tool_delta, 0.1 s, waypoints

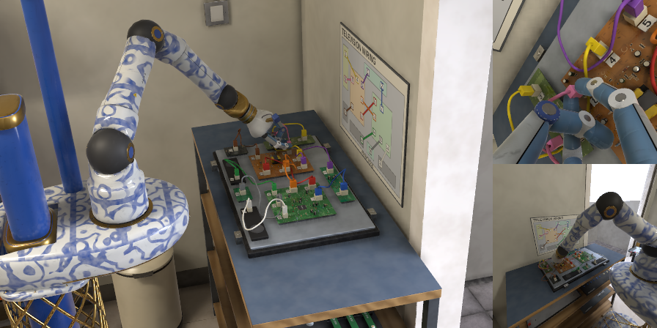R 60 982 1878, 70 71 11, -66 70 -27, 17, tips 0 28 102, 12 2 148, -9 0 147. Base. Camera 1053, -3 49 87, 100 6 0

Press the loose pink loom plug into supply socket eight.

R500502502499500501485t500500500i489498495m510499496 B500500500
